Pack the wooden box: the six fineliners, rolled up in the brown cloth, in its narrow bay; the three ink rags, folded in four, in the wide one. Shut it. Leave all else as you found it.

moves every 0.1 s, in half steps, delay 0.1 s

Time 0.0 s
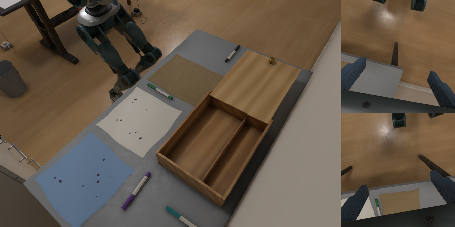C554 R441618494500600499556501583110e371577468 L484620538500600500556500583110e497578611

hold
B501499500
B503496500
B506492499
B510487499
B513483498
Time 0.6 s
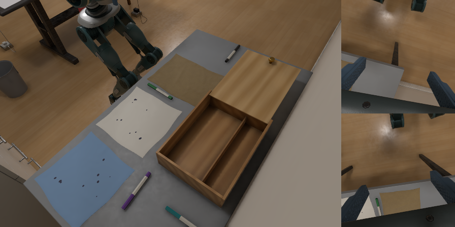C554 R441618492500600499556501583110e371577465 L484620536500600499556500583110e497578609

B516479498
B519476498
B521473498
B523470497
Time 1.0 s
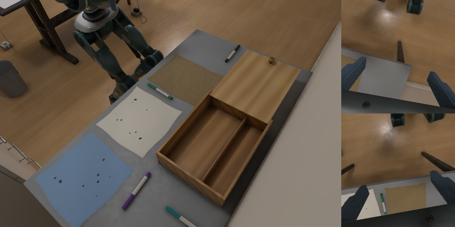C554 R441618481500600499556501583110e371577455 L484620525500600499557500582110e498578597

B525468497
B527466496
B528464496
B529463496
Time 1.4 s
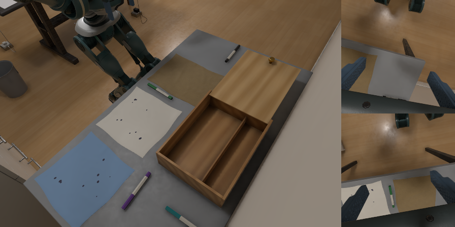C554 R441618463500600499557501582110e371577437 L485620506500600499557500582110e499578579

B530462497
B530462497
B529462497
B529462496
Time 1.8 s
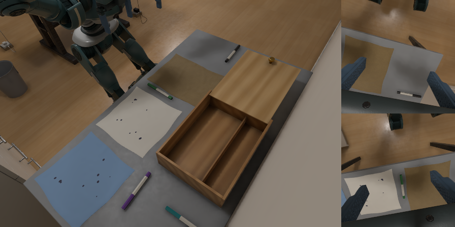C554 R442618442500600499558501582110e371577417 L485620485500600500558500581110e501578557

B528463496
B527465496
B526467497
B524469497
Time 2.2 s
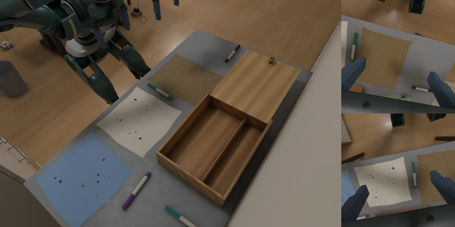C554 R441618421500600499559501581110e371577397 L485620463500600500559500581110e502578536

B522472498
B519475498
B516479498
B514483498
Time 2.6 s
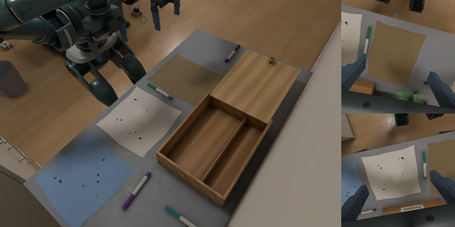C554 R441618405500600499559501580110e370577382 L486620447500600500560500580110e502578519

B511487499
B508490499
B504494499
hold
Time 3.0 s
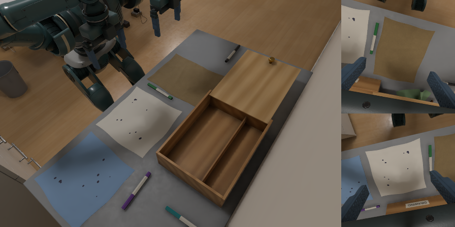C554 R441618397500600499560501580110e370577374 L486620439500600500560500580110e503578511

hold
hold
hold
R509516505500500500460 L517512508497496499460
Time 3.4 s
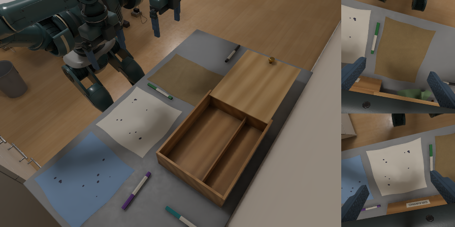C554 R441618397500600499560501580110e370577373 L485620438500600500560500580110e502578510

R521532513500502500460 L534526518494490496460
R536552521500502500460 L557542530490484493460
R542566525500502500460 L570552535490480491460
R545574528500502500460e551504502 L576556539489478490460
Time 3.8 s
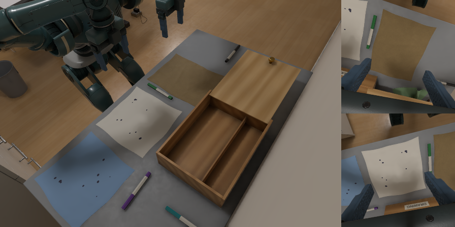C554 R445624399500600499561501580087e374577373 L492625442503600496555502584088e506581517

R545572528502502499460e553504505 L577556540489478490460
R545570528502502499461 L577556540487480490464
R545570528500502500500 L576556539487480490500e513532564
R547574527500502500500 L577556540487478490500e508532562
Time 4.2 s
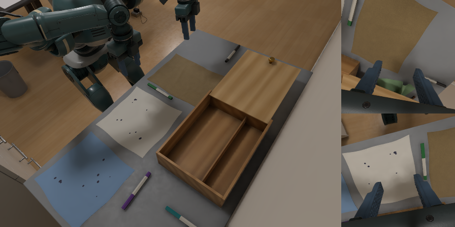C554 R455640405500600500562500579051e386579373 L509637450511599488541507591052e511589531

R545572528499504498500 L577556540489478490500e505534557
R545572528 L577556540489478490500e505538555
R544570526502502499500 L575554541489478490500e502536549
R541564523502502499500 L566550536490482491500e500532544
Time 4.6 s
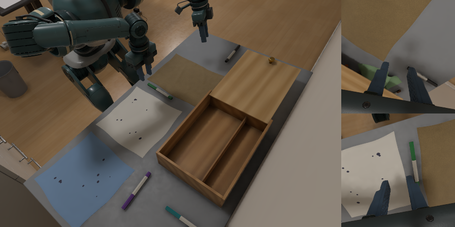C554 R464656411500600499563501578030e400582376 L526649458521596481526513596034e512596543

R533554520 L557542530490484493500
R524538514 L543528523493488494500
R517528510 L529520516496492495500
R509514505 L515510509
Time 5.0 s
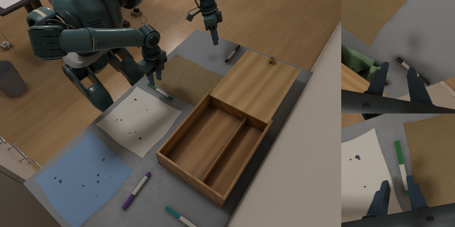C554 R472668416500600500564500577030e410588378 L538658465528593478515519597034e512602551

R503504501 L505504502499498498500
hold
R500500500500502500500
hold
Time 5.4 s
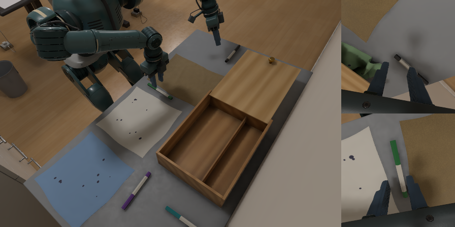C554 R473670416500600500564500577030e412589379 L540660466530593477513519597034e512603552

hold
R500502500500500500496 L505502502499492503496
R501506502 L513504505499484507500
R501512502 L521508508500474511500
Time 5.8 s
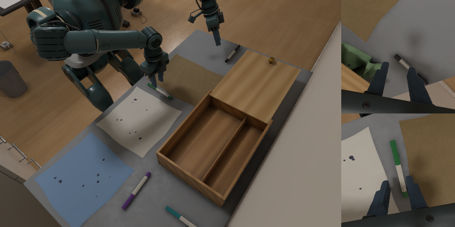C554 R473670416500600500564500576026e412589379 L541660466530593478511520597033e512603552

R501514502500498500500 L526508510499468513500
R501516502 L526510510499464513500
R501514502 L527510512499462513500
R502514499 L527510512499464513500
